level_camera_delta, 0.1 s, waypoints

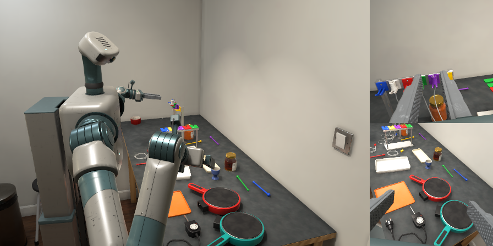R 19 417 819, 24 54 81, 96 2 -29, 128. L -180 495 1945, 94 18 29, 29 0 -96, 32. Base. Camera 836, 0 33 94, 100 0 0

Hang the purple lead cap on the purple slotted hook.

R501500500 L497497500500501500500 B500500500
